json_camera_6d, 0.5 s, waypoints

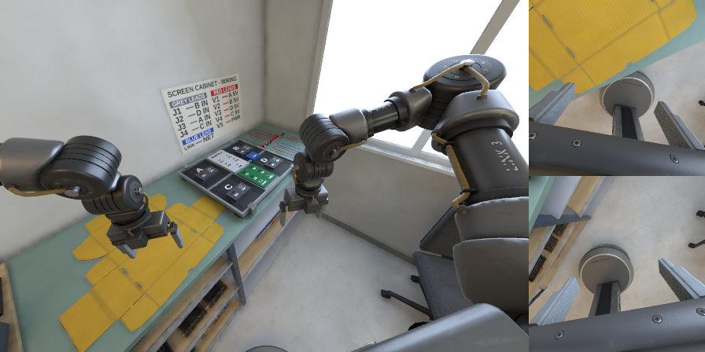R 115 133 557, 0 77 64, 97 -15 19, 110. L -294 197 481, 0 77 64, 97 -15 18, 110. Base. Head -14 40. Camera 665, 0 -77 -64
{"right": {"position": [0.115, 0.133, 0.557], "rotation": [-0.242, -0.625, 0.742, 0.970, -0.153, 0.188], "gripper": 0.110}, "left": {"position": [-0.294, 0.197, 0.481], "rotation": [-0.238, -0.621, 0.747, 0.971, -0.154, 0.182], "gripper": 0.110}, "base": [0.000, 0.000, 0.000], "head": [-0.245, 0.694]}

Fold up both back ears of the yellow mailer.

{"right": {"position": [0.112, 0.132, 0.559], "rotation": [-0.242, -0.623, 0.743, 0.970, -0.155, 0.186], "gripper": 0.110}, "left": {"position": [-0.297, 0.198, 0.482], "rotation": [-0.238, -0.619, 0.748, 0.971, -0.155, 0.181], "gripper": 0.110}, "base": [0.040, 0.005, 0.235], "head": [-0.245, 0.694]}
